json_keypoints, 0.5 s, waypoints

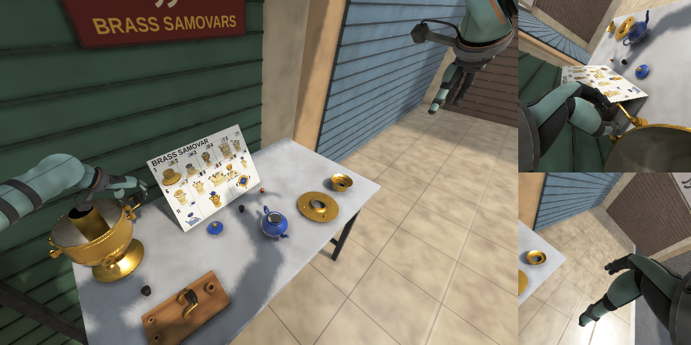R 520 -440 534, 1 0 -100, 50 -87 1, 81, tips 13 -10 103, 18 89 104, 3 90 105. L 622 324 216, 15 7 -99, -58 81 -3, 29, tips 13 -19 104, 20 -60 105, 5 -60 105. Base. Camera 132 -9 692, 77 -9 -63, -10 -99 1
{"right": {"points": [518.8, -439.8, 654.3, 494.5, -396.6, 534.0, 544.9, -483.7, 534.6], "thumb": [12.6, -10.4, 103.3], "index": [17.8, 89.0, 104.3], "middle": [3.4, 89.6, 105.3]}, "left": {"points": [604.4, 316.1, 334.1, 608.0, 343.9, 214.9, 636.1, 304.5, 216.4], "thumb": [12.6, -19.0, 104.5], "index": [20.4, -60.4, 105.5], "middle": [5.5, -59.9, 105.1]}, "base": [0.0, 0.0, 0.000]}

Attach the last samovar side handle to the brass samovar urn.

{"right": {"points": [519.0, -439.9, 654.1, 494.8, -396.7, 533.8, 545.1, -483.8, 534.5]}, "left": {"points": [595.9, 311.2, 362.0, 596.9, 341.2, 242.6, 628.0, 295.9, 244.2], "thumb": [12.5, -15.1, 104.4], "index": [20.4, -62.7, 105.5], "middle": [5.5, -63.3, 105.4]}}
